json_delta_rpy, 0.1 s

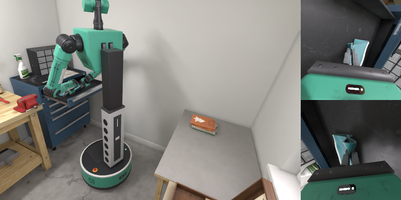R 612 -88 888, 65 20 -73, -70 -21 -68, 8. L 540 132 887, 64 20 -74, 71 21 67, 5. Base. Camera -1133 772 1740, 54 -70 -47, -75 -65 10

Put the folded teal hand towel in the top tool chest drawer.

{"right": {"position": {"x": -3.0, "y": -1.5, "z": 0.2}, "rotation": {"roll": -0.3, "pitch": 0.9, "yaw": 0.0}, "grip": 0.00}, "left": {"position": {"x": -2.6, "y": -0.7, "z": 0.1}, "rotation": {"roll": -0.3, "pitch": 0.3, "yaw": 0.0}, "grip": 0.00}}
